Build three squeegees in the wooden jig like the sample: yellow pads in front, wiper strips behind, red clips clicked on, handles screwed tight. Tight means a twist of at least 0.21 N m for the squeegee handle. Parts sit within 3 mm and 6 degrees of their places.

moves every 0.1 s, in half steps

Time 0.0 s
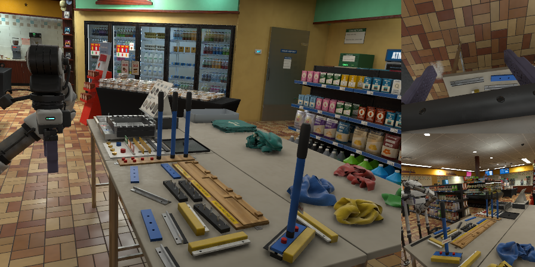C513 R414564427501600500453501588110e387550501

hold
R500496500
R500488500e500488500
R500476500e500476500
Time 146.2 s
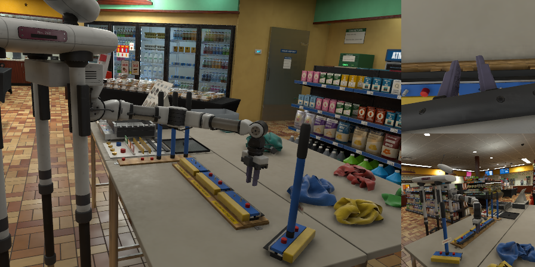C513 R559622562500600500556500417027e476565597

R446500537500498500500
R433498543
R417500552498496500500
R408500559
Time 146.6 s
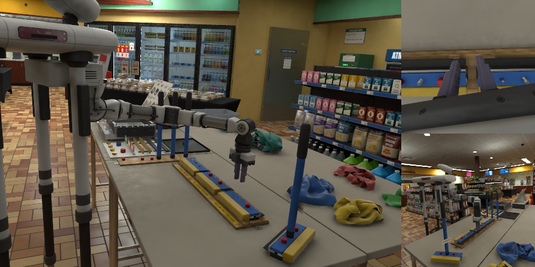C513 R546622571501600500558500418027e467568614

R402498562500496502500
R400498562
R400498564500498502500e415518580
R402500564498498502500
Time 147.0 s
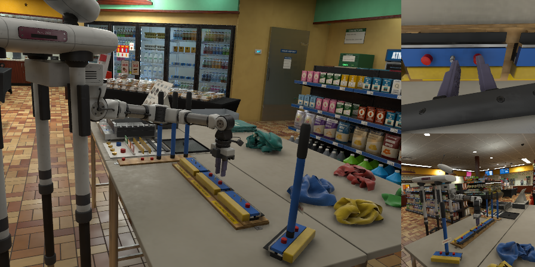C513 R526622584500600501559500419027e451570633

R402500564498496502500
R400500562
R400498562500496502500
R402498564
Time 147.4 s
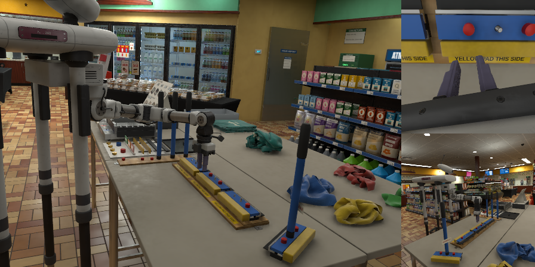C513 R506622596500600500561500421027e431573646

R402498564e391508542
R402500564500498502500e386510536
R402500564500496502500e380506529
R402500564e380502521
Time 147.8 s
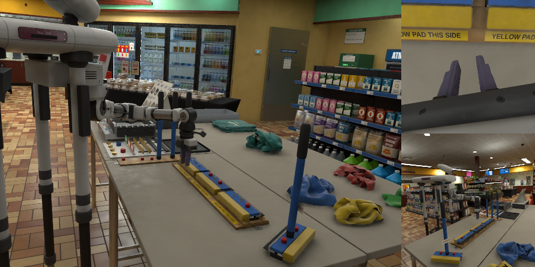C513 R485622609500600500563500422027e408574653

R402498564500498500500
R402500564500496500500
R402500564
R402500564500498502500
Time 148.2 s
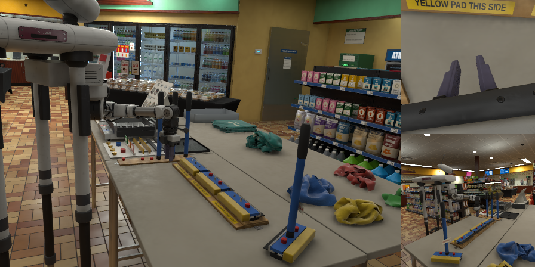C513 R465622622501600500564500423027e382574655

R402498564500498502500e376498476
R402498564500496502500
R402500562500496500500
R402500564
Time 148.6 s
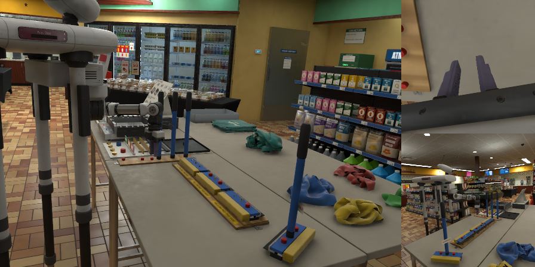C513 R445622635500600500566500425027e356573648

R404500565500498500500e395496444
R404500565500496502500
R402502564
R402502562500496500500
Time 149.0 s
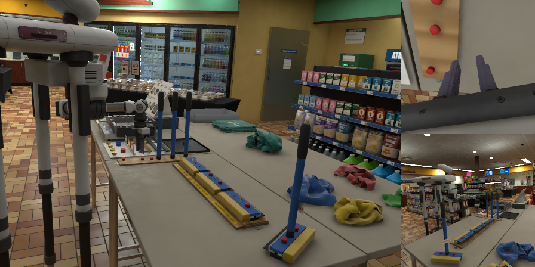C513 R425622648500600500567500426027e336571636

R408506559
R419510553e451498450
R440516540e467506463
R458518526500498502500
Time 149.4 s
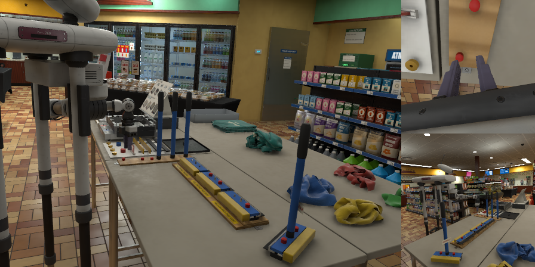C513 R408624658500600500568499427027e325571625

R478514513
R491506505
hold
hold
R496516499
